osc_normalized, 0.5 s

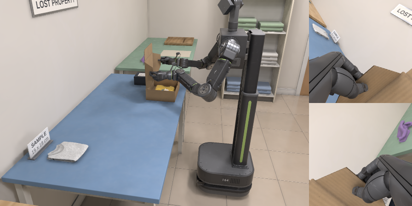R 587 -151 226, 90 43 0, 43 -90 0, 0, tips 12 31 104, 21 41 105, 5 41 105, -9 36 47, -19 36 43. L 586 173 224, 91 -41 0, -41 -91 0, 0, tips 11 -32 104, 17 -42 105, 5 -43 105, -9 -36 47, -18 -35 42. Base. Camera 227 1909 821, 17 -89 -42, -98 -19 -1

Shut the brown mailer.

[-0.026, 0.036, 0.000, -0.002, 0.002, -0.045, 0.99, 0.000, 0.000, 0.000, -0.005, -0.007, -0.002, 0.000, 0.000, 0.000, 0.000, 0.000, 0.000, 0.000, 0.000, 0.000, -0.027, -0.042, 0.001, -0.002, 0.009, 0.046, 1.00, 0.000, 0.000, 0.000, 0.000, 0.000, 0.000, 0.000, 0.000, 0.000, 0.000, 0.000, 0.000, 0.000, 0.000, 0.000, 0.000, 0.000, 0.000]
